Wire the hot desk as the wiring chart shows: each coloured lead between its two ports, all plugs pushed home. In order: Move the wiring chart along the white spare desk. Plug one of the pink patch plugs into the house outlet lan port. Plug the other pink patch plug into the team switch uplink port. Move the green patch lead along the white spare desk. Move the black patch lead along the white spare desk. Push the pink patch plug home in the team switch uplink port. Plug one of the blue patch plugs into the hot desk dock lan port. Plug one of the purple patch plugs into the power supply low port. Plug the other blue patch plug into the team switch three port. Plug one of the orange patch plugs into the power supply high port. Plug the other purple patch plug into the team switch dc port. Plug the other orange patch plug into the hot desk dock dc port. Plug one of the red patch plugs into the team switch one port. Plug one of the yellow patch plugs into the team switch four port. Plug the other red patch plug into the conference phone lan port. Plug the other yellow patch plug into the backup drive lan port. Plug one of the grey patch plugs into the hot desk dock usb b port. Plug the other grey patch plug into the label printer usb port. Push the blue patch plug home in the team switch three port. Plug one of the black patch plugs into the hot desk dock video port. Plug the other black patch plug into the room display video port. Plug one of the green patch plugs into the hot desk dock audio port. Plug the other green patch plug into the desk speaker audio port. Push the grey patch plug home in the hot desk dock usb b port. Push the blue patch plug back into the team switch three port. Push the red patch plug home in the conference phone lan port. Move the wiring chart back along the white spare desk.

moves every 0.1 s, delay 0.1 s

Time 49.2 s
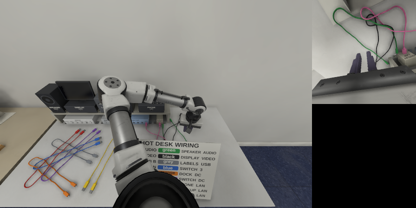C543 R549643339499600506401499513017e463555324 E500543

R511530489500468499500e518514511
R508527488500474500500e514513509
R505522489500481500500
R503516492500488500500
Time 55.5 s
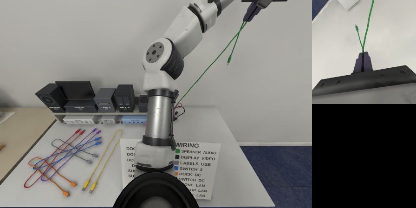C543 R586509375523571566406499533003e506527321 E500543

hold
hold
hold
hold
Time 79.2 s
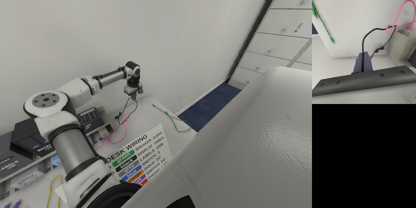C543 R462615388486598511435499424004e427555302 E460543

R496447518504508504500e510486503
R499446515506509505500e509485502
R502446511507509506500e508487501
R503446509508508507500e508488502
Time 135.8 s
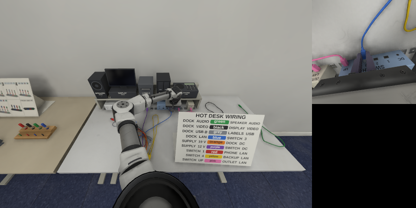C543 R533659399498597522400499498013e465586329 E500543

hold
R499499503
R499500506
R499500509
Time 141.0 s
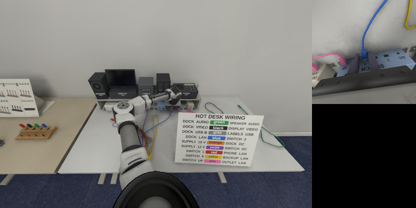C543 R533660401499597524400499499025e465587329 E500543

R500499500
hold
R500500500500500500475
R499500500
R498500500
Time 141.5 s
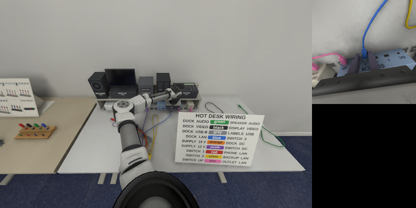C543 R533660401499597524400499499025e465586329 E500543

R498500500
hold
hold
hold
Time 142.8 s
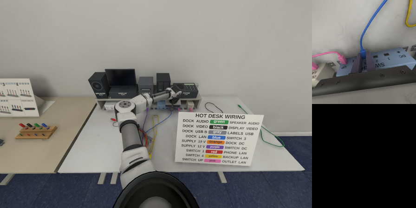C543 R533660403499597522400499499013e467587330 E500543

R498501510
R498501507
R499501505
R499501504
hold
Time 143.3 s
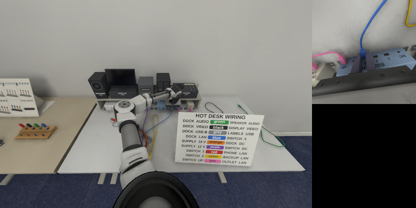C543 R533660402499597523400499499013e466587329 E500543

hold
R499502507502500500500
R499502509503500500500
R499502511504500500500
R499502513505500500500
R499502513
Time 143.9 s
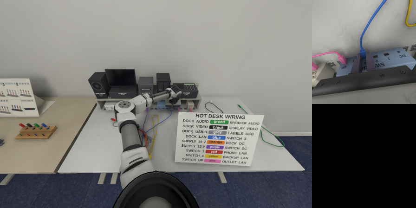C543 R533660402499597523400499499013e467587330 E500543

R499502512505500500500
R499502512503500500500
R499502511500499500500
R499501511498500500500
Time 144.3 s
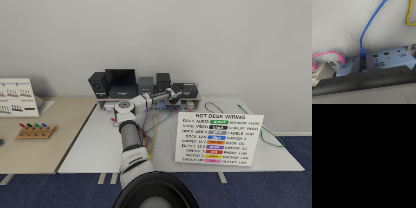C543 R533660403499597525400499499013e466587330 E500543

R499501511496500500500
R499501511494500500500
R499501511493500500500
R499501511494500500500
R500503502500500500500
hold
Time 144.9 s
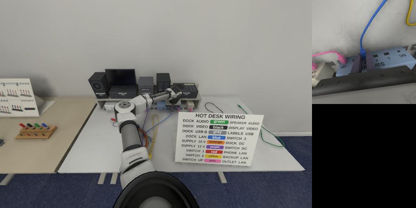C543 R533660403499597525400499499013e466588330 E500543

hold
hold
hold
R500503502499500500512
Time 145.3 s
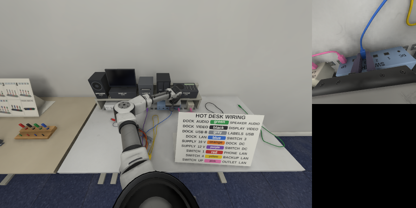C543 R533660403499597525400499498013e466588329 E500543

hold
R500503501
hold
hold
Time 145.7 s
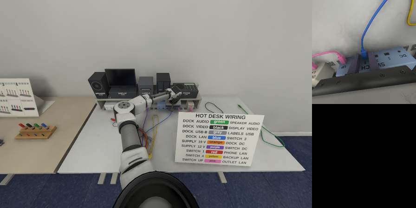C543 R533660403499597525400499498025e466588329 E500543

hold
R500501498
R500501496498500500500
R500500494
R500499494498500500500
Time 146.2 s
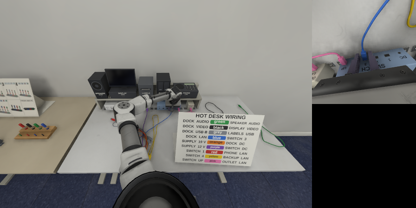C543 R533660401499597524400499498025e466588329 E500543

hold
R500500499
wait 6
R499500499500500500475
hold
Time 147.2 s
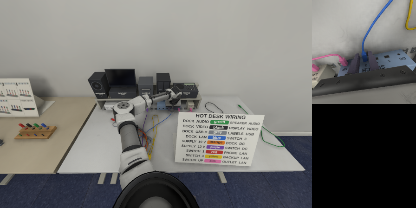C543 R533660400499597523400499499025e465588329 E500543

hold
hold
hold
hold
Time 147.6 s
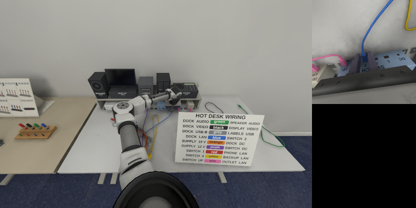C543 R533660400499597523400499499014e465588328 E500543

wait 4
R499501502
R499501503
R499501506
R499502509
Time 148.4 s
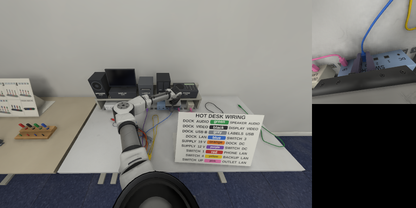C543 R533660400499597522400499499013e466588329 E500543

R499502510
R499502511
R499502511
hold
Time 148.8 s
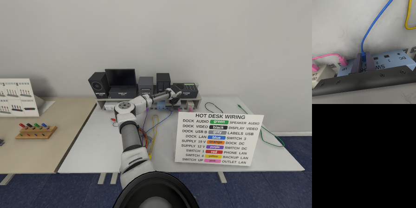C543 R533660401499598520400499499013e467589330 E500543

R499502507
R499502504
R499502502e498497500
R499501500
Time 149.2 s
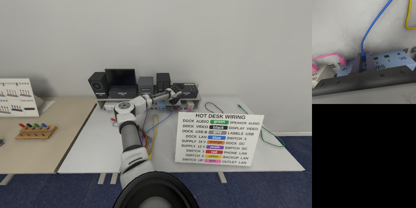C543 R533660401499598522400499499013e466588329 E500543

hold
R499501500
hold
hold
R499502501500500500512
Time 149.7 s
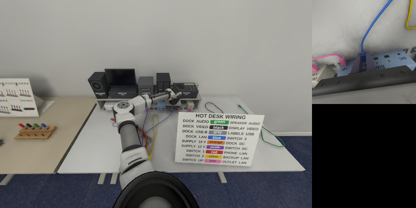C543 R533660400499597523400499499013e465588329 E500543

hold
hold
hold
hold
R501501500
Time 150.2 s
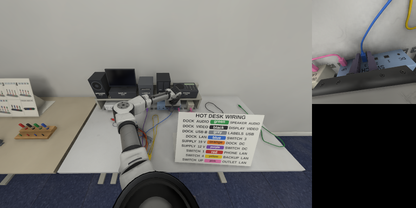C543 R532661401499597523400499499025e465588329 E500543

R501500500
hold
hold
R500488498
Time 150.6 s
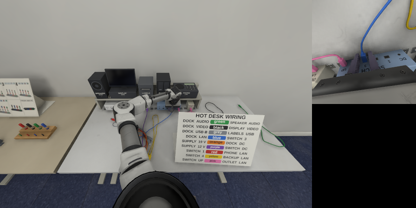C543 R532661401499597523400499499025e465588329 E500543

R499474495499500500500
R496459490e490479497
R492451486498500500500e484473494
R486448482498500500500e480470490
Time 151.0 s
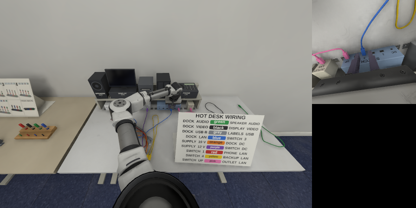C543 R531649398499598522400499499025e463584328 E500543

R481449478497500500500e477473487
R477451474496500500500e475476484
R473457471496500500500e472478480
R467471466496500500500e469485476
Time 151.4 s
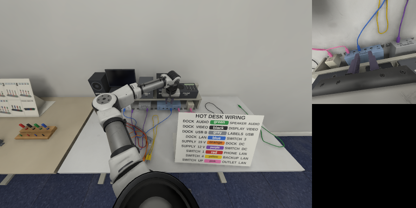C543 R523627388499598518400499499025e454572323 E500543

R462483461496500500500e463490469
R459494457496500500500e461496465
R458499456496500500500e461500461
R458501456495500500500e464501459
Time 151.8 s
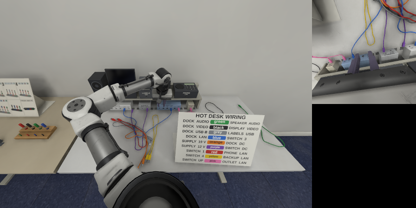C543 R507621372499599514400499499025e439567310 E500543

R458501456495500500500e467501456
R458500457496500500500
R458501456496500500500
R458500456496500500500
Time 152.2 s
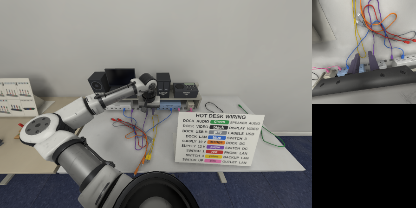C543 R490620353499600509400499499025e424567291 E500543

R459500458496500500500e478502446
R463501461496500500500
R468501466497499500500
R476500475498499500500
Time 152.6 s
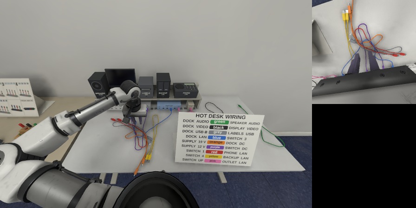C543 R474620336500600504400500499025e415569269 E500543

R483500483498500500500
R491500491
hold
hold
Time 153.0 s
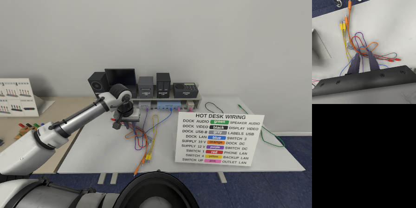C543 R468620330500600502400500499025e413571258 E500543

R500501500
R499501500500501500500
R496503500500510500500
R492507500501520500500e498507492
R490515500502531500500e497514487
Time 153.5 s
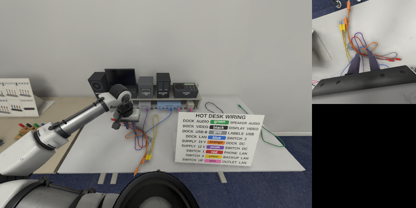C543 R467621330500600502400500504025e412571257 E500543

R489522499502539499500
R490527499502543499500
R491527500503543499500e500522488
R493526500502540498500e500517490
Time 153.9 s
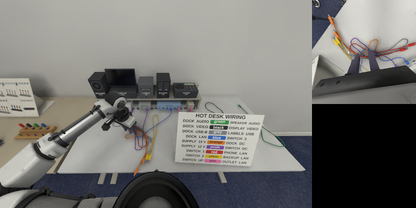C543 R463631329504600504420501561025e412582250 E500543

R494522500501535498500
R495517500501527499500
R496512500501519499500
R498506500501510500500
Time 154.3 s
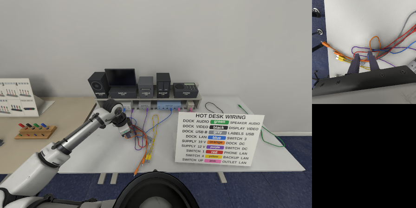C543 R461639329509600503453502588025e412587249 E500543

hold
R501500500500500500500
hold
R500500500
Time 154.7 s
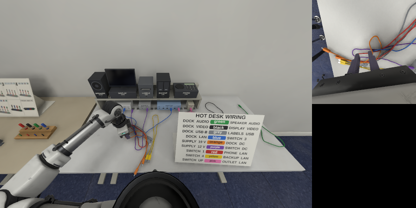C543 R460640330509600503461501592025e412588248 E500543

B500495500
B499486501
B499476501
B499469501
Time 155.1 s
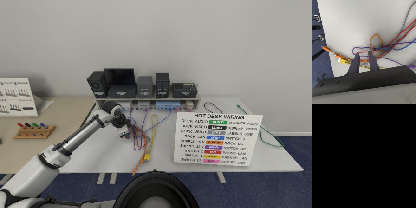C543 R461640329510599503461501592025e411588248 E500543

B499465501
B499466502
B500470502
B500478501
